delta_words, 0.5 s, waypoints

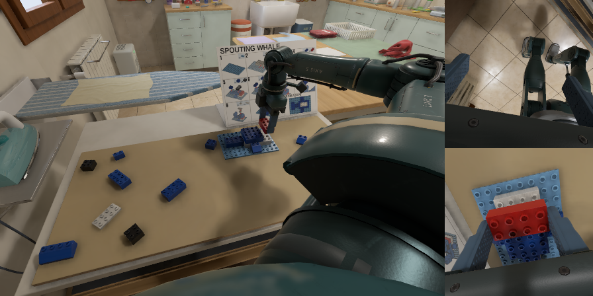R 149 396 555, -1 100 1, 23 1 -97, 62. L -391 181 -91, 0 100 0, 71 0 71, 110. Base. Head -45 43. Camera 1306, 0 68 74, 100 0 0

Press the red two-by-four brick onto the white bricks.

R right 2 down 10 away 2 tipaway 0 close 11 L right 0 tipaway 0 B500500500
